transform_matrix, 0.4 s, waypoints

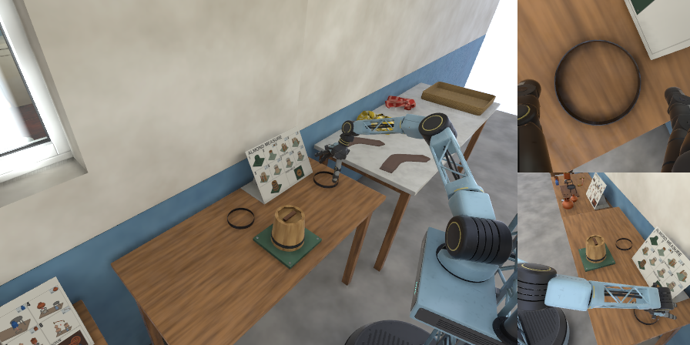R 688 -594 74, 27 22 -94, 68 -73 3, 152, tips 0 -93 176, 30 125 157, 0 91 178, -30 123 159. Base. Camera 339 910 1130, 38 -71 -59, -88 -48 2
matrix: 0.678 0.685 0.267 0.688 0.651 -0.728 0.215 -0.594 0.342 0.028 -0.939 0.074; gripper: 0.152; thumb: 0.000 -0.093 0.176; index: 0.030 0.125 0.157; middle: 0.000 0.091 0.178; ring: -0.030 0.123 0.159
base: 0.000 0.000 0.000

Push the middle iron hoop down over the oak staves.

matrix: 0.678 0.685 0.266 0.685 0.651 -0.728 0.217 -0.589 0.342 0.026 -0.939 0.026; middle: 0.000 0.090 0.178; ring: -0.030 0.125 0.157
base: 0.000 0.000 0.001
